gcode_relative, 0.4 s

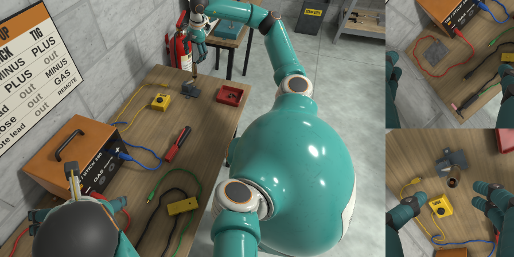R 540 -315 236, 14 -1 -99, -98 17 -14, 60, tips 0 -39 145, 12 38 147, -12 38 146. L 297 446 423, 60 -10 -80, -55 -77 -31, 126, tips 0 75 145, 12 -74 147, -12 -74 147. Base. Camera 31 453 840, 36 -52 -78, -84 -54 -3

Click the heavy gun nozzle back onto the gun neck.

T1 G91 G1 X-4.9 Y11.5 Z22.0 A-13.4 B-5.6 C38.6 S60.2
